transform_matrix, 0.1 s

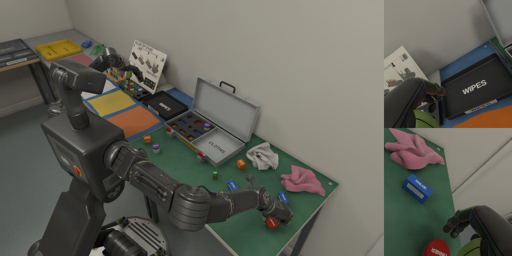R 315 -663 48, 0 0 -100, 75 -66 0, 57, tips 15 11 125, 24 83 125, 6 83 125, -10 40 66, -21 39 59. L 514 299 247, 0 0 -100, -100 0 0, 96, tips 15 12 123, 21 -106 124, 4 -106 125, -13 -107 122, -28 -104 102. Base. Camera -298 -767 937, 61 49 -62, 61 -79 -2
right matrix: 0.657 0.754 -0.005 0.315 0.754 -0.657 -0.004 -0.663 -0.006 -0.001 -1.000 0.048; gripper: 0.057; thumb: 0.015 0.011 0.125; index: 0.024 0.083 0.125; middle: 0.006 0.083 0.125; ring: -0.010 0.040 0.066; little: -0.021 0.039 0.059
left matrix: 0.000 -1.000 -0.001 0.514 -1.000 0.000 0.000 0.299 0.000 0.001 -1.000 0.247; gripper: 0.096; thumb: 0.015 0.012 0.123; index: 0.021 -0.106 0.124; middle: 0.004 -0.106 0.125; ring: -0.013 -0.107 0.122; little: -0.028 -0.104 0.102
base: 0.000 0.000 0.000

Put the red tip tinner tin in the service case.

right matrix: 0.657 0.754 -0.003 0.316 0.754 -0.657 -0.005 -0.663 -0.006 0.001 -1.000 0.035; gripper: 0.060; thumb: 0.015 0.009 0.125; index: 0.023 0.084 0.126; middle: 0.006 0.085 0.125; little: -0.022 0.039 0.059
